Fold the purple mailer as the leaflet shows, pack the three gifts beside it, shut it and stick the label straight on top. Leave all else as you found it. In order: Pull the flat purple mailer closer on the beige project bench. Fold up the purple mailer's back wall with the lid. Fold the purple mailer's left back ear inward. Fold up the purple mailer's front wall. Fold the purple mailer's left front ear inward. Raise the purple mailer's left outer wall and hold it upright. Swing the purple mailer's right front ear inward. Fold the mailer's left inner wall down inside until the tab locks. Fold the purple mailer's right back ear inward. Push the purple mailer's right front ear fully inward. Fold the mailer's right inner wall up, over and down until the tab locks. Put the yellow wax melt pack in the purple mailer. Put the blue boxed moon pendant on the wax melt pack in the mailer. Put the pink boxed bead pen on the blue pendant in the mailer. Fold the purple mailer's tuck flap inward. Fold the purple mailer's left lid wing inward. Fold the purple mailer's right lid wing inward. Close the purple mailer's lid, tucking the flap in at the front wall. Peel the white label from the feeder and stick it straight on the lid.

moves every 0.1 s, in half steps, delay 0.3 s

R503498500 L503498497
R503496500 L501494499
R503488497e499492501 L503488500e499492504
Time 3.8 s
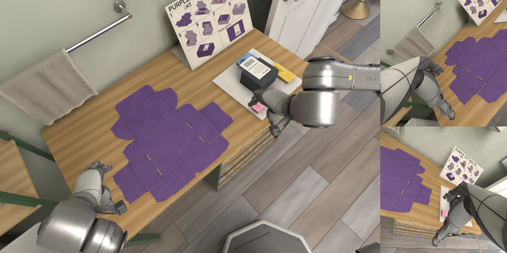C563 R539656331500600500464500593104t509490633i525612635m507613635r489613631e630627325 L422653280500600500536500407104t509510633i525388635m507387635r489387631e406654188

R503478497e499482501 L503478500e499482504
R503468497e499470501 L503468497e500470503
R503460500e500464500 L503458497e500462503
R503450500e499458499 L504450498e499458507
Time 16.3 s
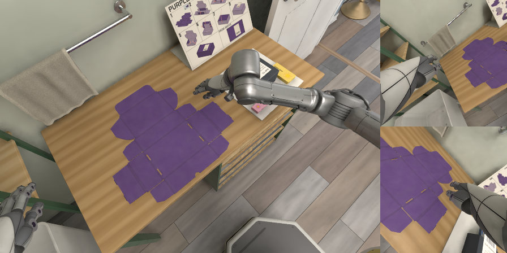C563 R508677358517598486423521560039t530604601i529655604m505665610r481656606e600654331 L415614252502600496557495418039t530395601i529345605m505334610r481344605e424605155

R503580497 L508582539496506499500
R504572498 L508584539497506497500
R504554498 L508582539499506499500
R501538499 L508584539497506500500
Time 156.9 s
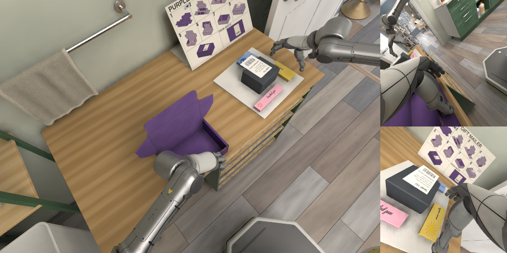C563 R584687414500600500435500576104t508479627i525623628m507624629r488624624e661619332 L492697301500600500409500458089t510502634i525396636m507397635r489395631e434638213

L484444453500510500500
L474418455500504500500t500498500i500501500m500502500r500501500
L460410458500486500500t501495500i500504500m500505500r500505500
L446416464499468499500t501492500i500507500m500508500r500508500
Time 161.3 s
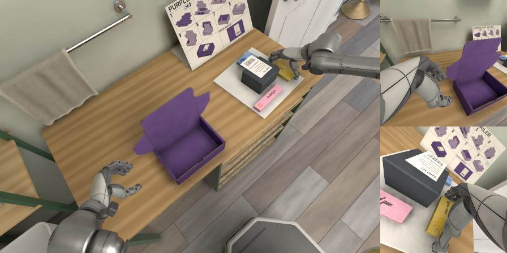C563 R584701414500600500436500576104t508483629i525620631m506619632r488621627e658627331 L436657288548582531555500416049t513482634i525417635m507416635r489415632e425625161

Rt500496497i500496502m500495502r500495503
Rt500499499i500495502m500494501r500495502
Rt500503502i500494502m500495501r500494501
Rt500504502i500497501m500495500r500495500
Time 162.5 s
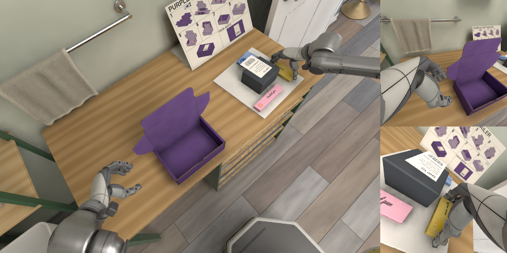C563 R584701414500600499436501576104t509489632i525611635m506610635r488610631e658627331 L436657288548582531555500416049t513482634i525417635m507416635r489415632e425625161

R500412497t499511502
R499436499t499511502
R500474497t499512502
Rt498512502i500492502
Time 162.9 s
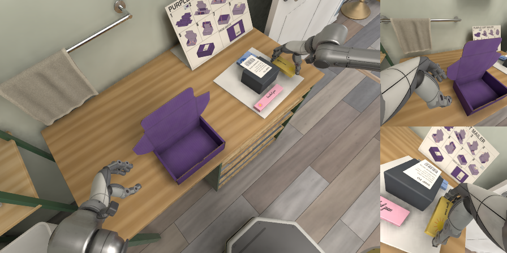C563 R584688414500600500436500577104t509488632i525609635m506609635r488609631e661619332 L436657288548582531555500416049t513482634i525417635m507416635r489415632e425625161

Rt498512502m500495501
Rt498512502
Rt498512502r501496501
R494478492500496500500t498511501i500491502
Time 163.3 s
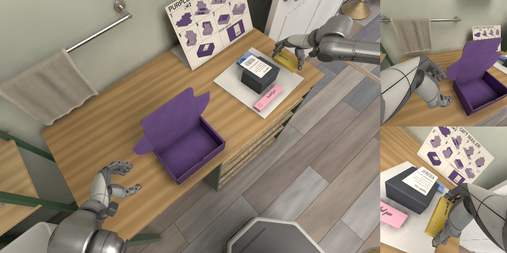C563 R584685414500600500436500576104t509488632i525610635m507609635r488609631e661618332 L436657288548582531555500416049t513482634i525417635m507416635r489415632e425625161

R483442480500488500500t498511501
R458432454501470501500t498511501r500497501
R428456421500450500500t497510501i499490502m500494500r500496501
R409484401500436500500t497509501
R399494394500430500500t497509501r500496501
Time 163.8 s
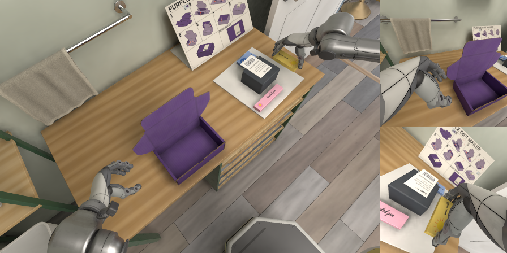C563 R582678412500600500431500573104t509489632i525610635m507610636r489610631e662613332 L436657288548582531555500416049t513482634i525417635m507416635r489415632e425625161

R399498392499428501500t497510502
R399496392497428500500t497510502e446516527
R399498392497428500500t497510502r500497500e436520529
R399496392499428501500t497512502i500492502m500496501r500498500
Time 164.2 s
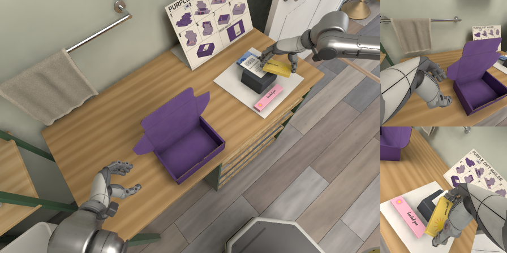C563 R563675392500600501406500535104t509489632i525609635m507610635r489610632e658614334 L436657288548582531555500416049t513482634i525417635m507416635r489415632e425625161

R397496393499432501500t498513502i500493502
R399498394499438501500t498513502r500498500
R400500401497448500500t497512502
R399500411500462500500t497510501i499490502m499494500r500496501
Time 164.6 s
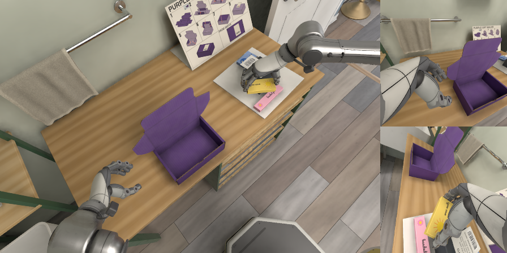C563 R543675371500600501401500485104t508487632i525608636m507609636r489609632e644618340 L436657288548582531555500416049t513482634i525417635m507416635r489415632e425625161

R400500420500474500500t497510501e402520513
R401502424499484501500t497510501
R403502428499488501500t497510501
R405504430500490500500t497510501
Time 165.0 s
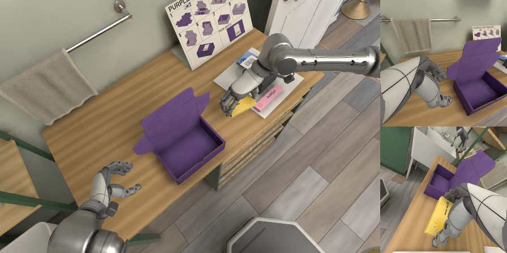C563 R519675350500600500412501452104t509489632i525609635m507609636r489610631e624624344 L436657288548582531555500416049t513482634i525417635m507416635r489415632e425625161

R403502431501492501500t497510501
R403502431500492503500t497509501
R406508431500492503500t497509501
R412516436500494503500t497509501m500494500
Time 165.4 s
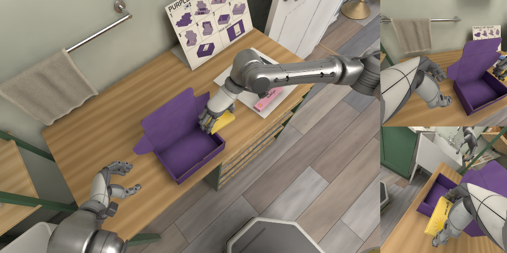C563 R501676338501600500416501446104t509489632i525610635m506609636r489610632e604628344 L436657288548582531555500416049t513482634i525417635m507416635r489415632e425625161

R433538452501494501500t497509501e425520475
R465566473t496509501e456530477
R491586492t496509501e485542478
R504588498t496509501
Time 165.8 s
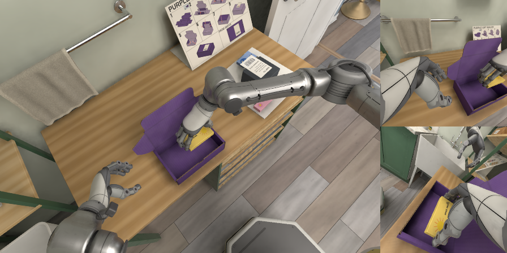C563 R481679324500600500419500442104t509489632i525609635m507609635r489610632e586631340 L435657288548582531555500416049t513482634i525417635m507416635r489415632e425625161

R506574503t496509501
R506554500t496510501
R503530500t496510501
R503512500t496510501
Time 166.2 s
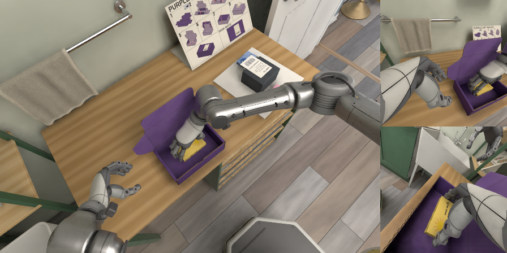C563 R478696322501600500420501441104t509488632i525609635m507609635r489610632e584640336 L436657288548582531555500416049t513482634i525417635m507416635r489415632e425625161

Rt496509501
Rt496509501
Rt496509501
Rt496510501
